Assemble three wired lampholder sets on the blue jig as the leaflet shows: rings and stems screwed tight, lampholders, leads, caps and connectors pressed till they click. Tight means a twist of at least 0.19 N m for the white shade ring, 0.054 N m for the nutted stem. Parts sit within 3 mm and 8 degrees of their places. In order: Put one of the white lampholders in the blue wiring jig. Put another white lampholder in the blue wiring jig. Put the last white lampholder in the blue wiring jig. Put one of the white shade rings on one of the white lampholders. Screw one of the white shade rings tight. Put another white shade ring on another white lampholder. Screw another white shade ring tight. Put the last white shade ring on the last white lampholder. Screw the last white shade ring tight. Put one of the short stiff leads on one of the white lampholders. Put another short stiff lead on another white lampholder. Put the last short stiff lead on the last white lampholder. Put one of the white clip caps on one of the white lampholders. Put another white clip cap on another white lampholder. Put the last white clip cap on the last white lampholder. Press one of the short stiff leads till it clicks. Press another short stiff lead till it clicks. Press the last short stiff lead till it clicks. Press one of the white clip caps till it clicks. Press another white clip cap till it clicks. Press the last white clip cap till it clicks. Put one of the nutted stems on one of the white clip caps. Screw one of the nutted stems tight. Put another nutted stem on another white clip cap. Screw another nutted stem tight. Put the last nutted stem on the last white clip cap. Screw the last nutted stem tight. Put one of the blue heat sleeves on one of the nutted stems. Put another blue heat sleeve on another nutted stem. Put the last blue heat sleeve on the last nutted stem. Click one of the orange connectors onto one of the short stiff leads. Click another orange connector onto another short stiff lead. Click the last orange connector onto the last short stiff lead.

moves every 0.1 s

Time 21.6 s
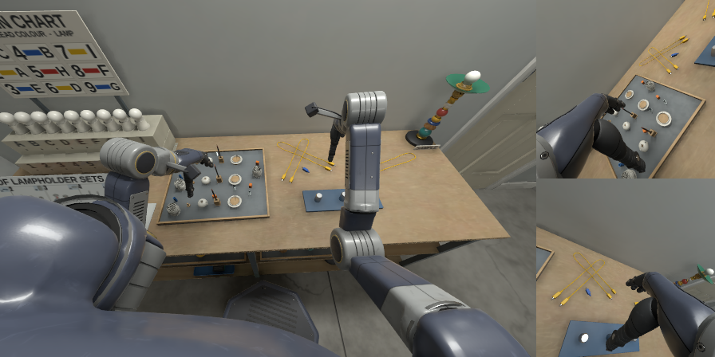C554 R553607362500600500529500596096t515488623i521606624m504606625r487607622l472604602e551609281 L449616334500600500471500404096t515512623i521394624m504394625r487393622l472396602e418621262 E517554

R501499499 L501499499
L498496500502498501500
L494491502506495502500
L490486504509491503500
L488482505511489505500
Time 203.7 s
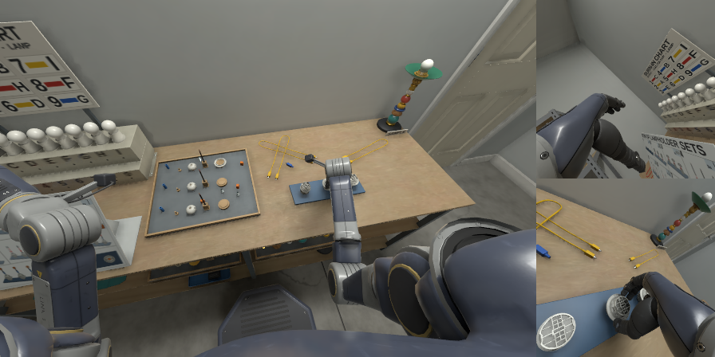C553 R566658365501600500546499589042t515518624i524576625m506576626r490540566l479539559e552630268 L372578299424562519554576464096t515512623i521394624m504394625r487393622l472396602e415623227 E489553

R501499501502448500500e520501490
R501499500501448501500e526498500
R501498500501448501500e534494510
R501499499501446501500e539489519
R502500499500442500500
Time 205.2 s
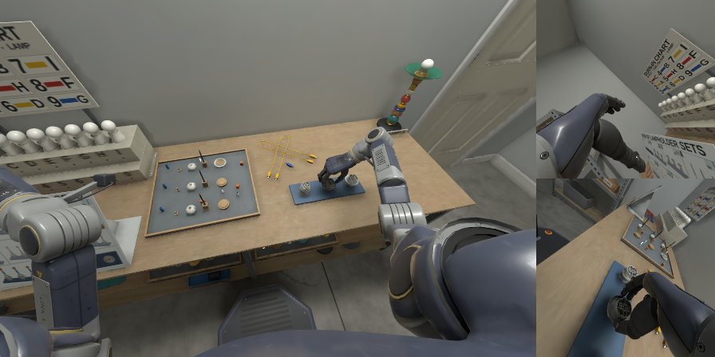C553 R566660365498600500401498489042t515518624i524576625m506576626r490540566l479539559e583608298 L372578299424562519554577464096t515512623i521394624m504394625r487393622l472396602e415623226 E489553

R500506499500524499500
R500502499500546500500
R500501498500557500500
R500501499500559500500m499500500e475533451
R500501500500559500500
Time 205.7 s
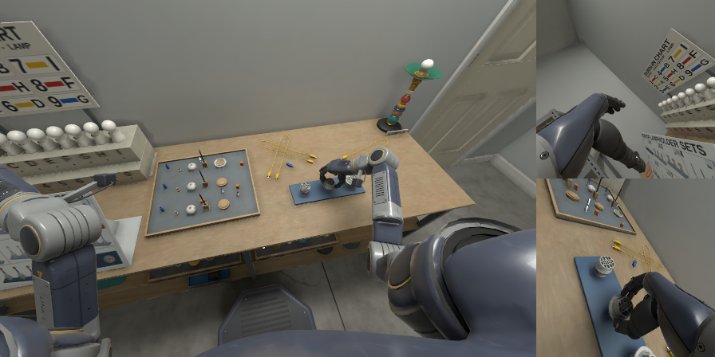C553 R566660366498600501429498570043t515518624i524576625m506576625r490540566l479539559e576623278 L372578299424562519554577464096t515512623i521394624m504394625r487393622l472396602e415623227 E489553

R500501500500558500500
R500500500500557500500m500499501
R500500499500553499500e463510481
R501504499501536499500
R501509498
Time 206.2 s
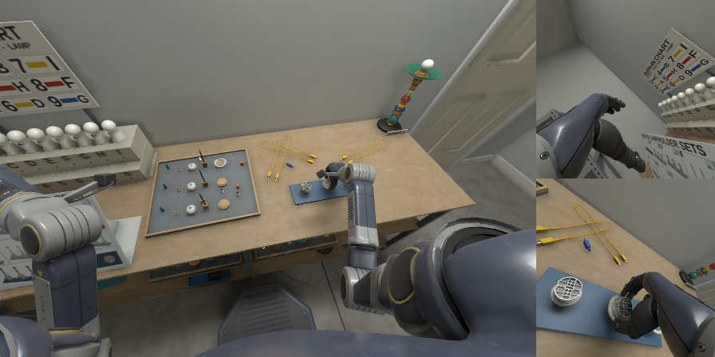C553 R566660366500600503505497600042t515518624i524576625m507575625r490540566l479539559e559630264 L372578299424562519554576464096t515512623i521394624m504394625r487393622l472396602e415623227 E489553

R502514498499504500500
R502518497
R502519497498507500500
R502518497498514501500m499501502
R502518497498518501500t501502501m499502502
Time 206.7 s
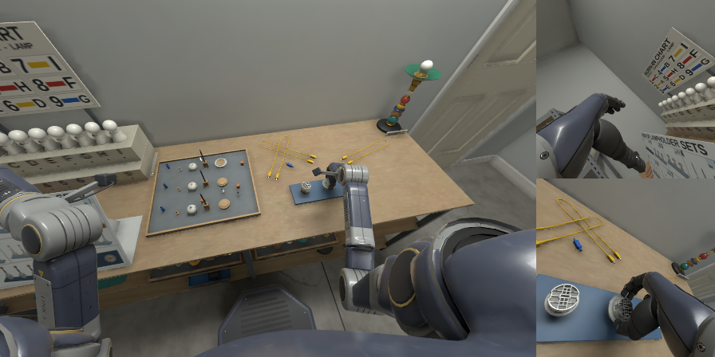C553 R566661368501600504518495598043t514517624i524576625m507574624r490540566l479539559e559631265 L372578299424562519554576464096t515512623i521394624m504394625r487393622l472396602e416623228 E489553

R502518497497519501500
R502518496497519501500t502503501m499503503
R502518496498519501500t504503501
R503518496498514501500m498503503
Rt506503501
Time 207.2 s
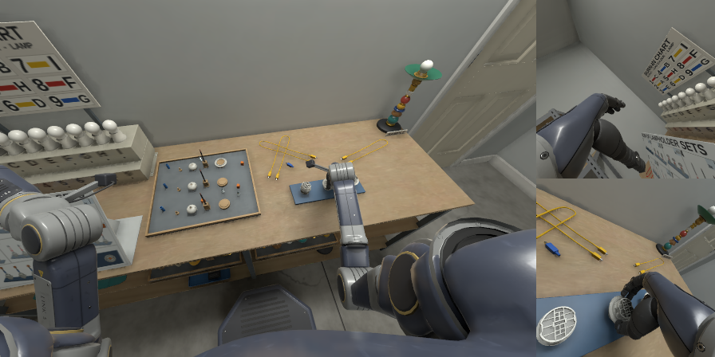C553 R566661368501600504544496589043t511517624i524576625m507574625r490540566l479539559e558630266 L372578299424562519554576464096t515512623i521394624m504394625r487393622l472396602e416623228 E489553

R503513496t507504501m498503503
R503505495t508504501
R503498496
R502491498t506502500m498502502
R500485499m499502501
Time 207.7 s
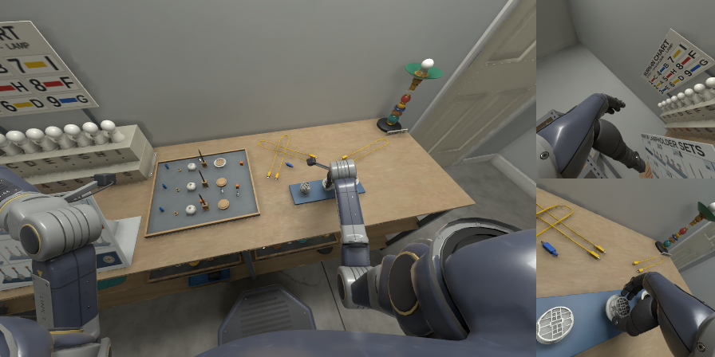C553 R566658365501600502546498589041t519521625i524576625m505577628r490540566l479539559e557630265 L372578299424562519554576464096t515512623i521394624m504394625r487393622l472396602e414623226 E489553

R500483498t498499499m501499498
R500489498t496498499
R500495499m501498498
Rt498498500
Rt499499500
hold
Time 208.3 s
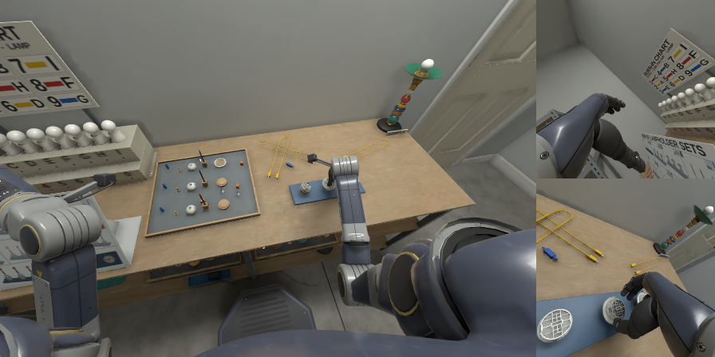C553 R566654365501600502546498589042t516518624i524576625m506576625r490540566l479539559e558630267 L372578299424562519554576464096t515512623i521394624m504394625r487393622l472396602e415623226 E489553

R500494499
R500486499
R501488500
R501495500
hold
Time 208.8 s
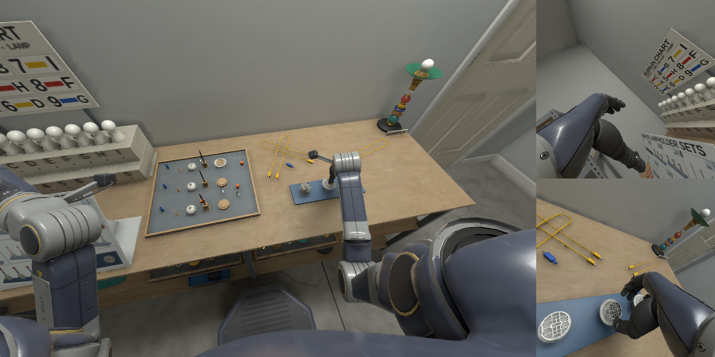C553 R566650366501600502546498589042t515518624i524576625m506575625r490540566l479539559e558630268 L372578299424562519554576464096t515512623i521394624m504394625r487393622l472396602e415623226 E489553

hold
B500502501
B501511506
B502524513
B503538520
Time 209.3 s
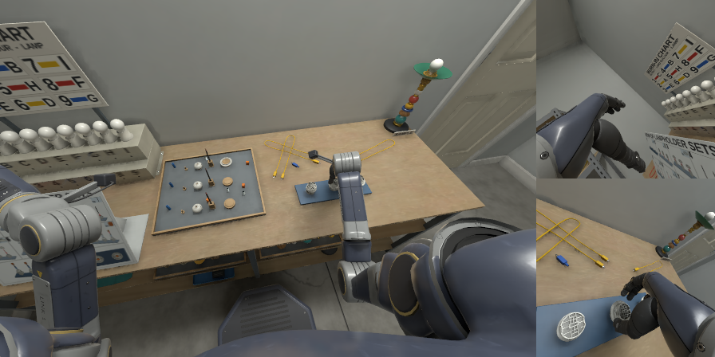C553 R565651365500600502546498589042t515518624i524576625m506575625r490540566l479539559e558630268 L371577299424562519553577464096t515512623i521394624m504394625r487393622l472396602e414623227 E489553

B504549526
B504556530
B504558531
B504556530
R503500498 B503551528
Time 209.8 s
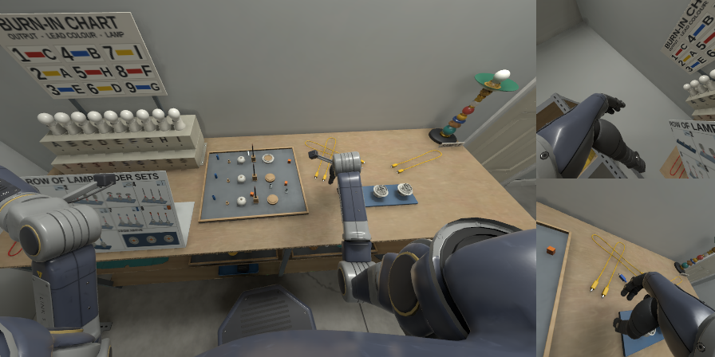C553 R566650365501600502546498589042t515518624i524576625m506575625r490540566l479539559e563630268 L372578299424562519554576464096t515512623i521394624m504394625r487393622l472396602e419623228 E489553

B503543524
B502532517
B501518509
hold
hold
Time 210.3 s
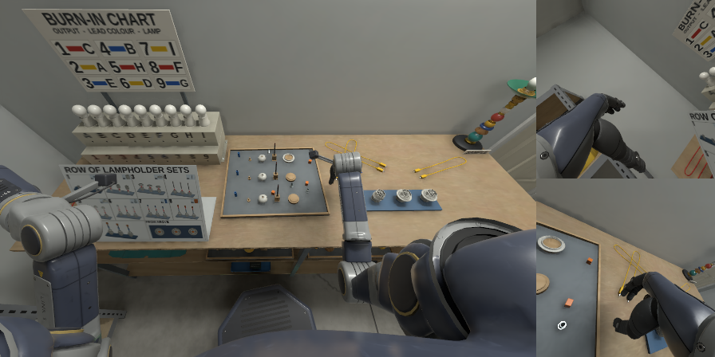C553 R567650365501600502546498589042t515518624i524576625m506575625r490540566l479539559e559630268 L373578299424562519554576464096t515512623i521394624m504394625r487393622l472396602e416623227 E489553

hold
hold
hold
hold
hold
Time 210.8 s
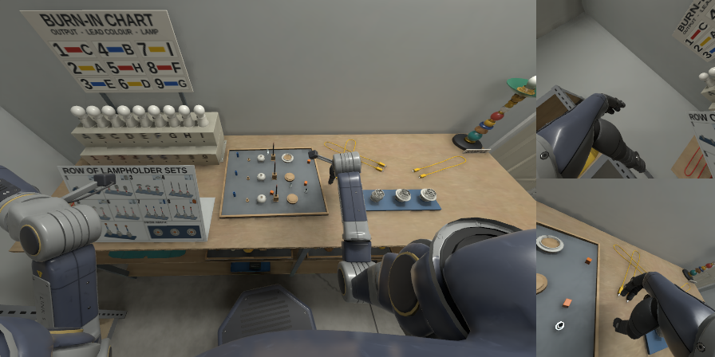C553 R566650365501600502546498589042t515518624i524576625m506575625r490540566l479539559e559630268 L372578299424562519554576464096t515512623i521394624m504394625r487393622l472396602e415623226 E489553

hold
hold
hold
E493499
E470496
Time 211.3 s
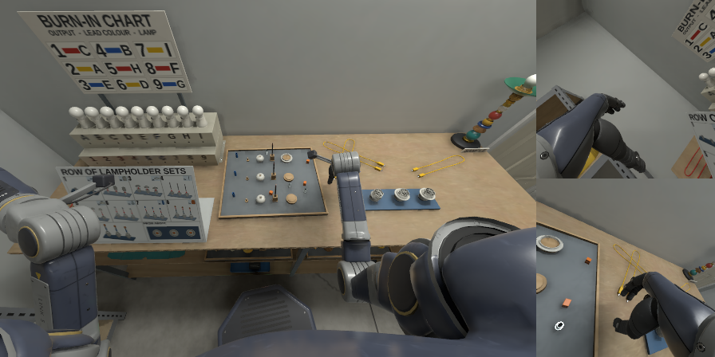C553 R564650366501600502544498590042t515518624i524576625m506575625r490540566l479539559e558630269 L371578297424562518554576465096t515512623i521394624m504394625r487393622l472396602e415623225 E488553

E438492
E409488
E396486
E404487
E431491
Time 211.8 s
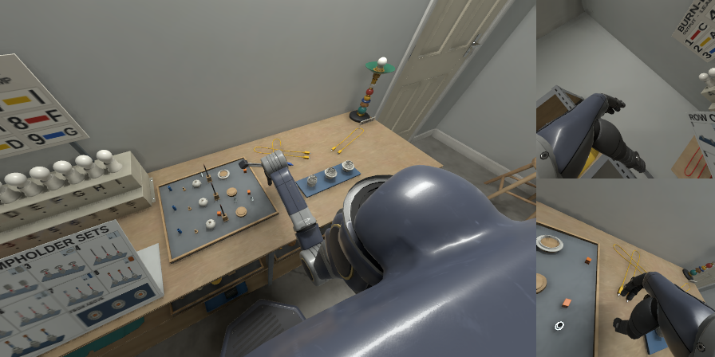C550 R496651379500600502499498600042t515518624i524576625m506575625r490540566l479539559e535631289 L356579230424562482564576493096t515512623i521394624m504394625r487393622l472396602e427624185 E462550

hold
hold
hold
hold
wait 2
R498500500500499500500t500499500i500501500m500501500
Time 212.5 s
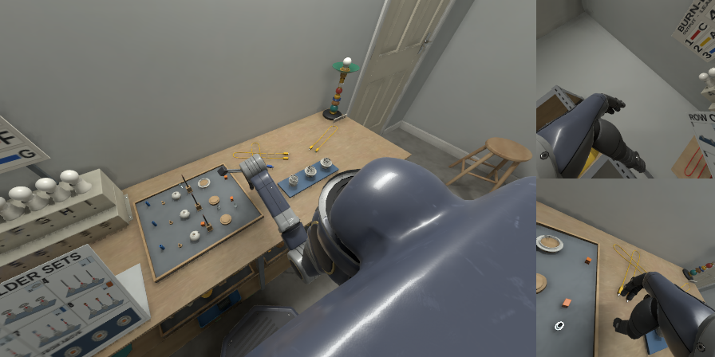C549 R483652377499600502490498600042t515518624i524576625m506575625r490540566l479539559e529631292 L356579217426562475564576499096t515512623i521394624m504394625r487393622l472396602e432625179 E457549

R486503503500495500500t500490500i500509500m500509500
R471506507500490500500t500487500i500513500m500513500
R458508510500486500500
R450510512501484500500i500505500
R448511513501483501500
